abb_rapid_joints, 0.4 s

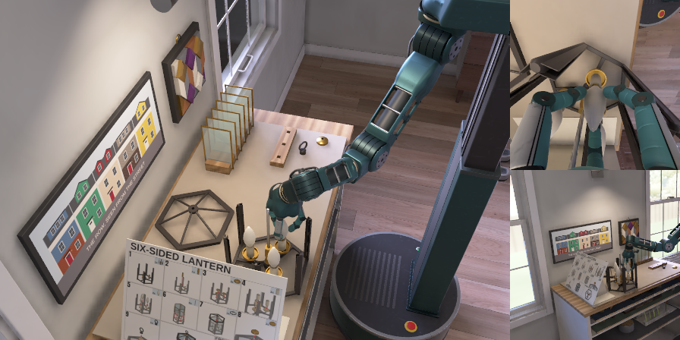R joints -61 39 72 -42 -105 -99, 392 406 972, 3 4 -100, -84 54 -1, 30, tips 0 -23 152, 20 11 152, -21 12 153. Torso joints 753. Base. Camera 174 1265 2116, 23 -66 -71, -96 -30 -3
MoveAbsJ [-60.5,38.9,71.5,-42.2,-105.2,-99.5], vmax, fine, tool0;
g_MoveTo 30.4;
Set_thumb [0.0,-23.1,151.9];
Set_index [19.7,11.4,152.2];
Set_middle [-21.2,12.3,152.8];
Set_torso [752.9];
Set_base [0.0,0.0,0.0];

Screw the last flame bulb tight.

MoveAbsJ [-60.3,36.7,75.9,-40.4,-99.9,-109.2], vmax, fine, tool0;
g_MoveTo 35.8;
Set_thumb [0.0,-25.7,151.9];
Set_index [22.2,12.7,152.3];
Set_middle [-23.8,13.6,153.0];
